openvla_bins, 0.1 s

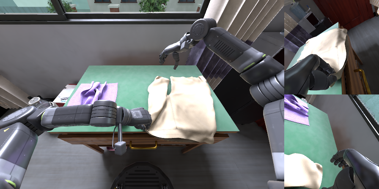R 153 -174 556, 6 59 81, -79 -47 40, 70, tips 15 5 124, 21 89 125, 4 89 125, -12 90 122, -27 91 109. L 9 153 442, 10 62 78, -93 34 -15, 0, tips 18 -47 123, 22 -58 128, 4 -50 127, -13 -47 122, -27 -49 109. Base. Head 0 39. Camera 631, 0 -65 -76

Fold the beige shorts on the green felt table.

124 133 131 127 128 127 175 128 129 128 128 127 128 128 128 128 128 126 128 129 127 128 128 128 128 128 128 128 0 128 128 128 128 128 128 128 128 128 128 128 128 128 128 128 128 128 128 128 128
